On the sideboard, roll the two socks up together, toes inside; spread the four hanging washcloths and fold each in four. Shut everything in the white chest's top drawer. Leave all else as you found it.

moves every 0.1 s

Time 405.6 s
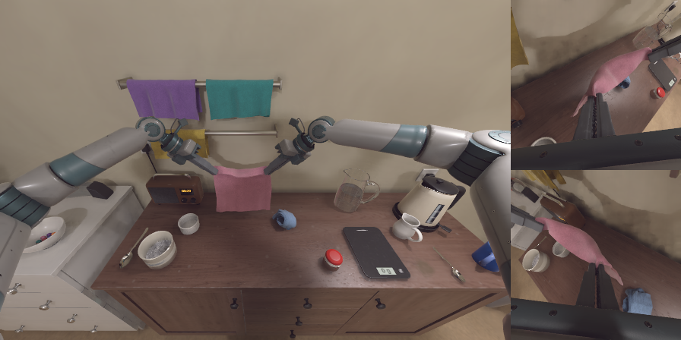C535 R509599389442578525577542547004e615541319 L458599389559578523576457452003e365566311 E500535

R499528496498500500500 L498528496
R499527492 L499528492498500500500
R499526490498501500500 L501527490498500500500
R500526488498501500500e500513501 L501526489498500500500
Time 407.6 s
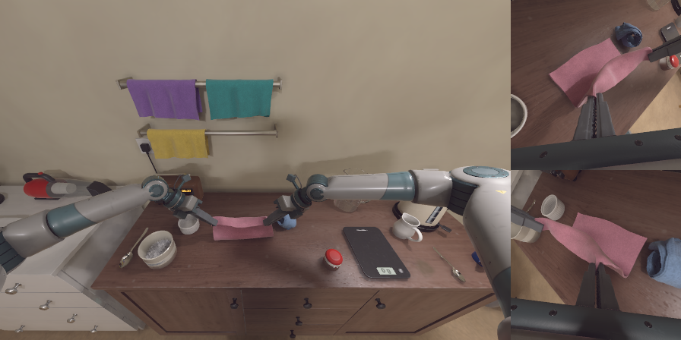C535 R509641359442581511577550539004e621559316 L457641359559580509576449460003e355583295 E500535

R500518476496500500500e501512498 L501518476497500500500
R500519475496500500500e501512498 L500518476497500500500
R501519476496500500500 L500518476496500500500
R501518475496500500500 L500518476496500500500
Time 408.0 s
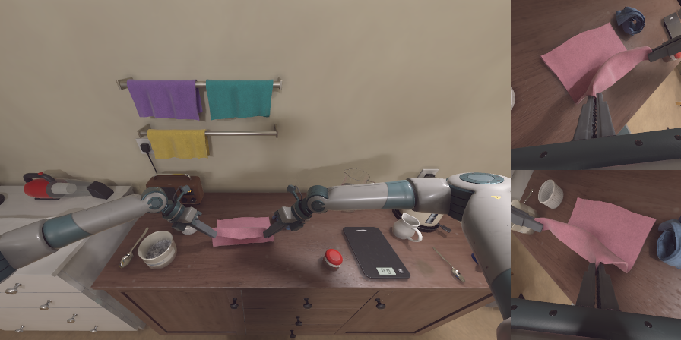C535 R509648351442581507577552537004e621563315 L457648351559581506576448462003e354585291 E500535

R501518475496500500500 L501518476496500500500
R500518475496500500500 L501518475496500500500
R500517475497500500500 L500517475496500500500
R500516475497500500500 L500516475497500500500
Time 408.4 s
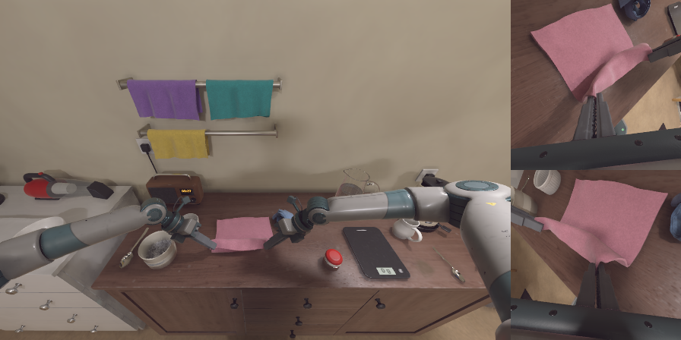C535 R509655342442581504577554534004e622568314 L457655343559581502576446465003e352588288 E500535

R501516475497500500500 L500516474497500500500
R501515473497500500500 L500515474497500500500
R501515473497500500500e501510497 L500515473497500500500
R500514473497500500500 L501514473497501500500
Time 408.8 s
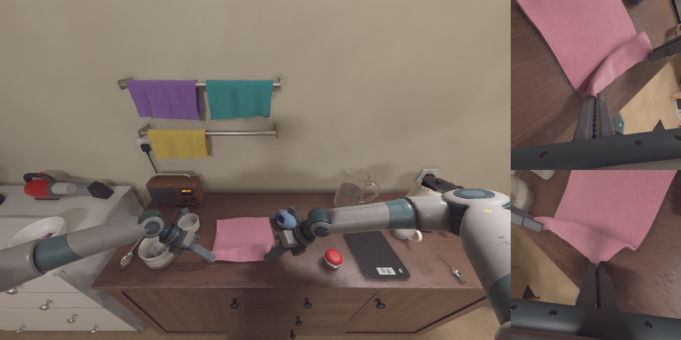C535 R509661333442582501577555532004e623572312 L457661333558581499576445467003e351590284 E500535

R500511473 L500511472
R501509472 L500508473e494499490
R501506476 L500506476
R501503482 L501503482
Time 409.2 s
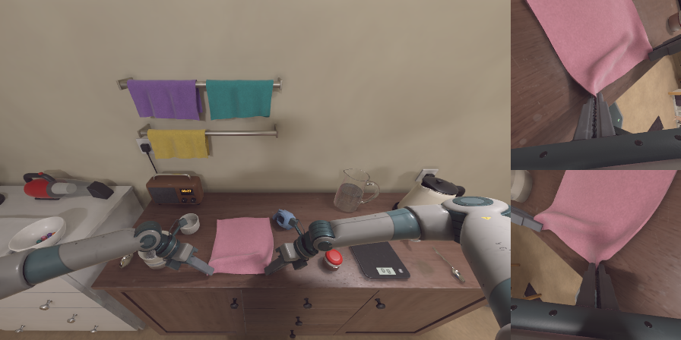C535 R509665324442582499577555532004e625577310 L457665324559581497576444467003e348590280 E500535

R500501490 L500501490
R500500495 L500500495
hold
hold
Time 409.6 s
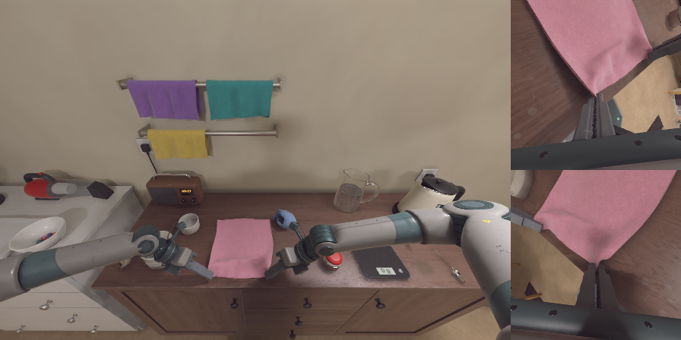C535 R509665322442582499577555532004e625578309 L457665322559581497576444467003e348590279 E500535

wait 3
R501500499
L500499499500499500500
hold
hold
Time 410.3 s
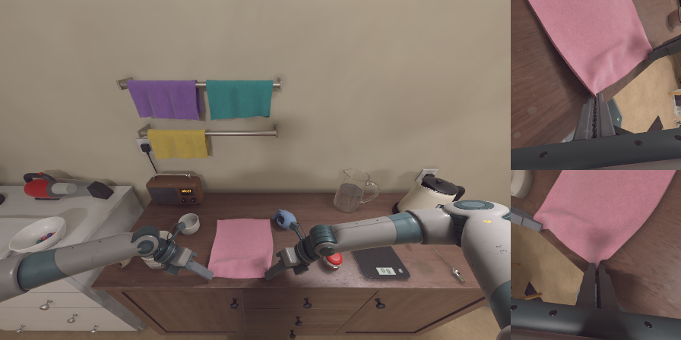C535 R509666321442582499577555532004e625578309 L457665322559581497576444468003e348590279 E500535

hold
R500498499500500500518 L501499499500500500519
L501498499
hold
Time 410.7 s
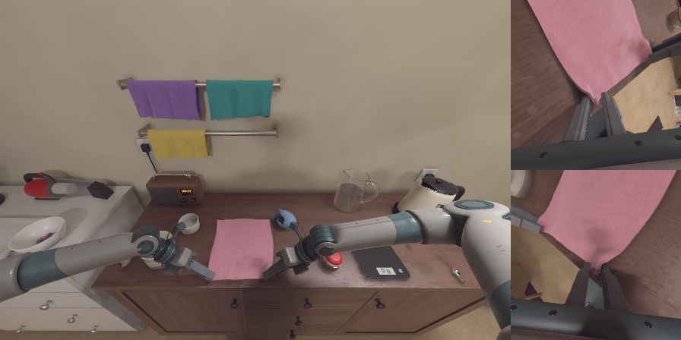C535 R509665321442582499577555532022e625578309 L457665322559581497576444468022e348590279 E500535

hold
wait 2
R501499499
R502498499 L499498500
R506493499 L495494500
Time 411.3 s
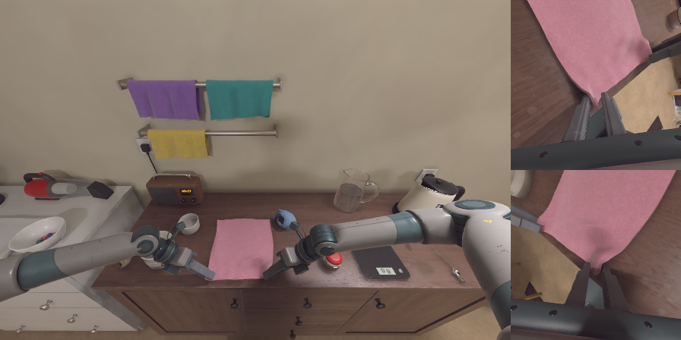C535 R509665321442582499577555532022e626578309 L457665322559581497576444468022e348590279 E500535

R511488499 L489488500
R517481501 L483480501
R519476503500499500500 L481475504501501500500
R512475511503494499500 L488475512503506502500
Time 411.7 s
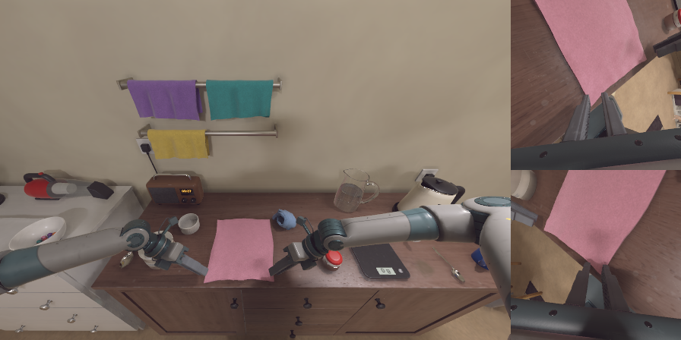C535 R515658323442582499577555532022e630572306 L451658323558581498576444467022e344585276 E500535

R503478520505489497500e490470515 L499478520505512504500
R494480527506485495500e480470524 L507481527506515505500
R490481530506484494500 L509482530506516506500
R489481530507484494500 L510481530507516506500
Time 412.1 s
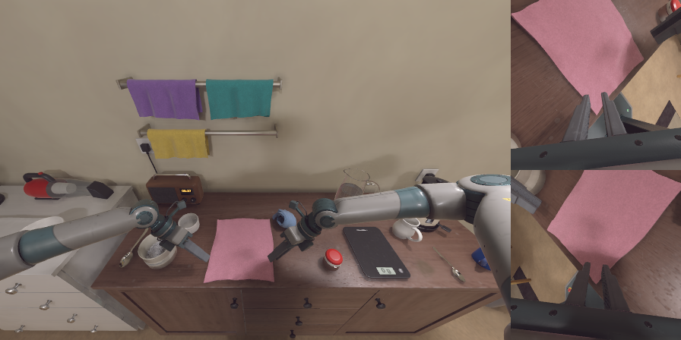C535 R513651332448585495573548550022e625562312 L452651333553585493571452449022e349584285 E500535

R490481529507484495500 L511481530507516505500
R491483530507484495500 L511483531507516505500
R493487532507484495500 L510487531507516505500e524493535
R495493531507484495500 L507493531508516506500
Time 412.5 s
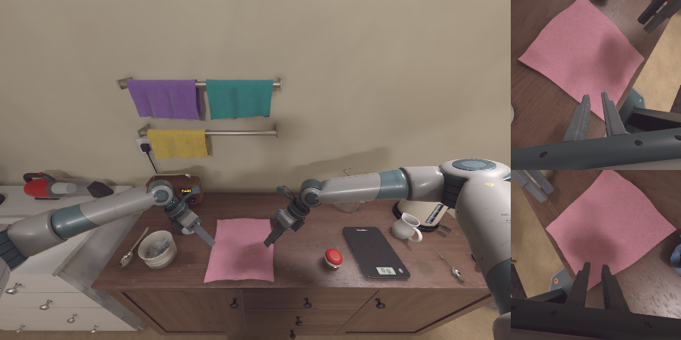C535 R510646342454588493565539565022e616556320 L456646343547588491563460434022e357582297 E500535

R498498531508483494500 L504499531508517506500
R500503531508482494500e474498515 L502503531508518506500
R501506532509482494500e474500514 L501505532509518506500
R502507532508482494500e475500513 L500507532509518507500
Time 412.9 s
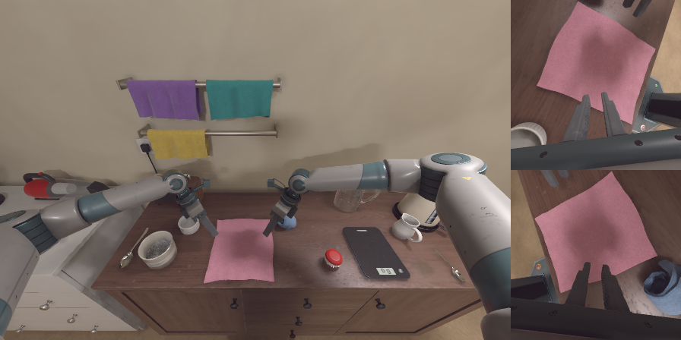C535 R510648355463592492548527583022e608556325 L457648356537592491547473416022e365581307 E500535

R502508533508482494500 L500508533509518507500
R502508534508482494500 L500508533509518507500
R502507535509482494500 L501507534509518506500
R502508534509482494500 L501507534509518506500
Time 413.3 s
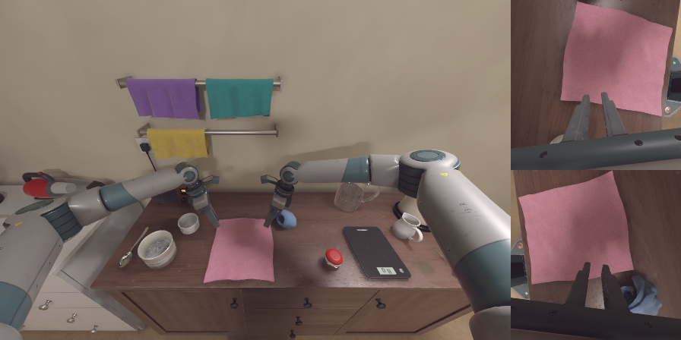C535 R511650368472596493529515594022e599556329 L457650368528596493527485405022e374580314 E500535

R502507534509482494500 L501507533508517506500
R502507534509483494500e471502510 L500507534508517506500
R502507533508483494500 L500506533509517506500
R502506527507486495500 L500505528508515505500
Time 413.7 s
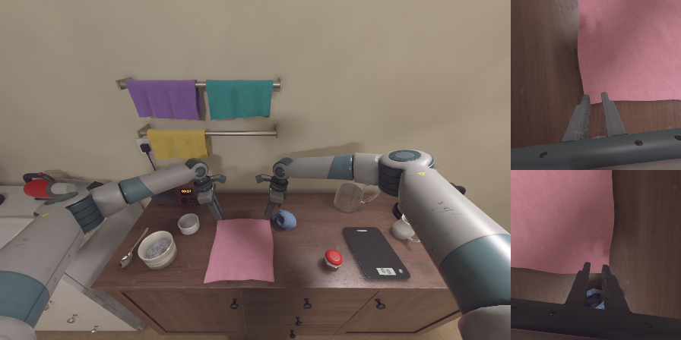C535 R511654380480598497508505600022e590558332 L457654381521598497506496400022e383580321 E500535

R502504520505489496500 L500504519506511504500
R501501511504494498500 L501502511
L501500504502502502500
hold
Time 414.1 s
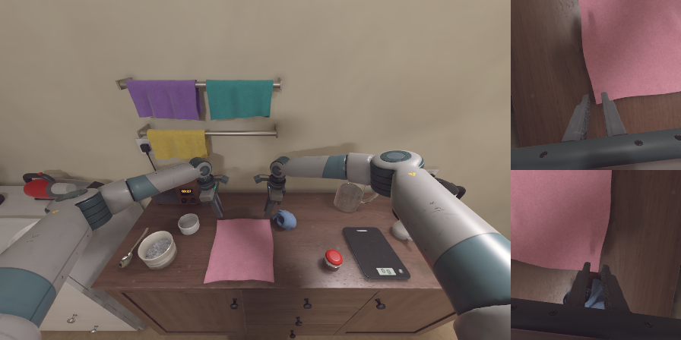C535 R512654384482598499501501600022e586559333 L457655385517598500499500400022e387580323 E500535

hold
hold
R501503499500500500513 L500502498500500500513
R501506499 L500506498
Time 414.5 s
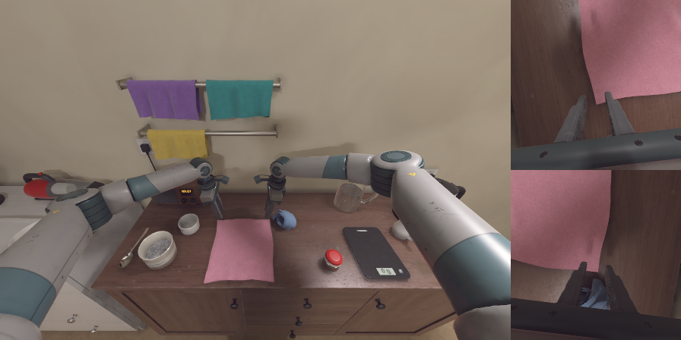C535 R512655385482598500501501600035e586559333 L457655385517599500499500400035e387580323 E500535

R500511498 L500510497
R500513499 L501513497
R500515498 L501515496
R501516498 L501515496
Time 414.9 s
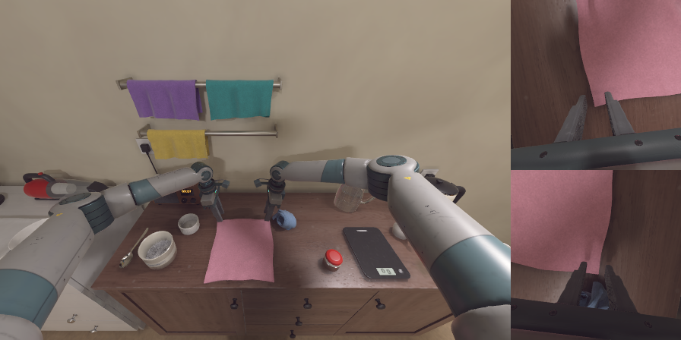C535 R512660384482598499501501600035e585562333 L457660384517599500499500400035e388582322 E500535

R501516498501501500500 L501515496
R501515498 L501515496
R500512498 L500513497
R500509498 L500509498
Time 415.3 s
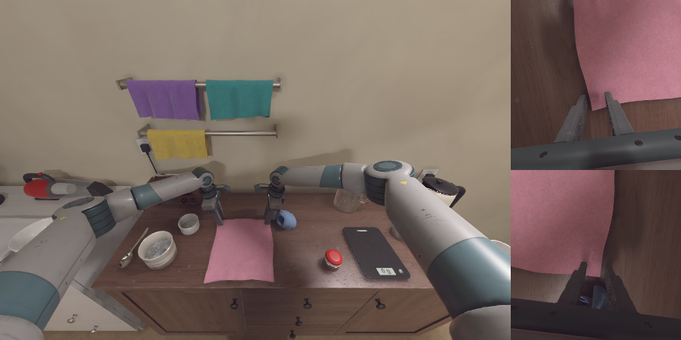C535 R512666384482598500502500600035e584566333 L458666383517599500499500400035e388585322 E500535

R500504499
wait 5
L500499499
hold
hold
R500500499 L500500499
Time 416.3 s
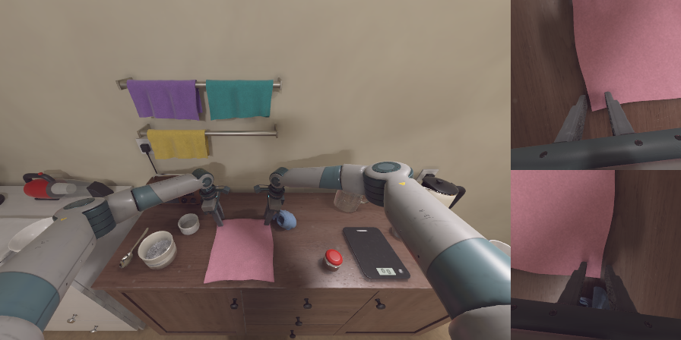C535 R512667384482598500502500600035e584567333 L458667383517599500499500400035e388586321 E500535

R500501499 L500502499
R500502499 L501503499
R500502499 L502504499
R500502499 L502504499
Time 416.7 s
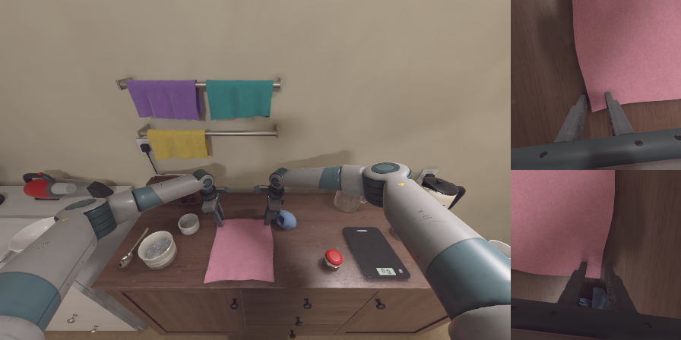C535 R512668384482598500502500600035e584567333 L458668383517599500499500400035e389587321 E500535

R500502499 L501504499
R500502499 L501504499
R500502499 L501506498
R500502499 L502506498
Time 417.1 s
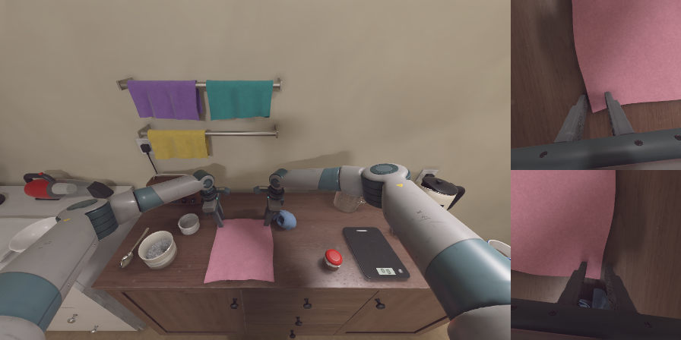C535 R511668385482598500501500600035e583568333 L458669384517599500499500400035e389587322 E500535

R500503499
L501505499
R500503499 L501504499
hold
hold
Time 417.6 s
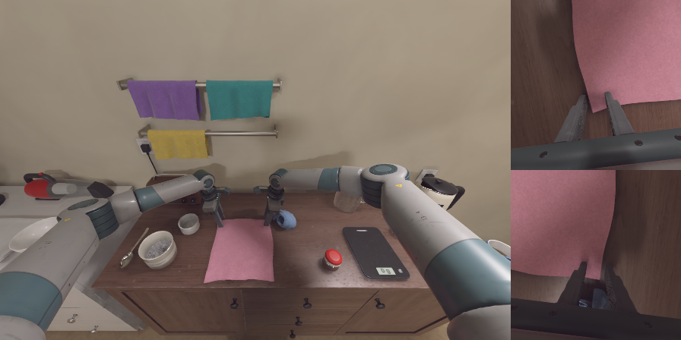C535 R511669385483598500501500600035e583569334 L458669384517599499499500400035e390587322 E500535

R500502499500500500497 L501504499501499499497
L501503499
R500501499500500500497 L501503499501500499497
hold
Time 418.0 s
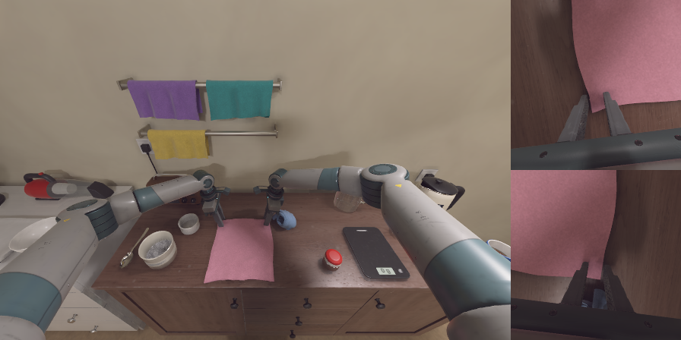C535 R511668385483599500501501600029e583569334 L458669384517598500499500400029e389587322 E500535

R500501500501500500497 L501503499501500500497
hold
R501501500501500500497 L500503500501500500497
hold
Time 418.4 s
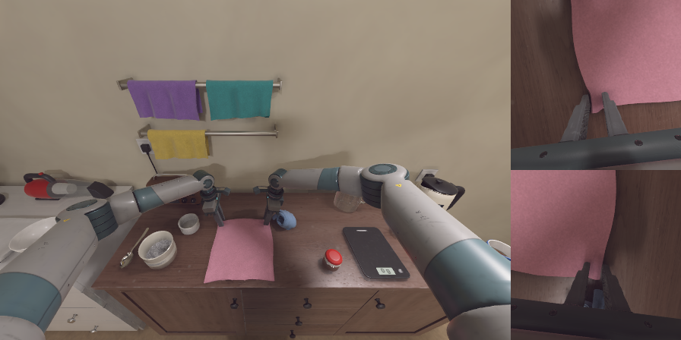C535 R511668385483599500501500600024e583568334 L458669383517598500499500400024e389587322 E500535

R501501500500500500497 L500503500500500500497
hold
R501501500500500500497 L500503500500500500497
hold
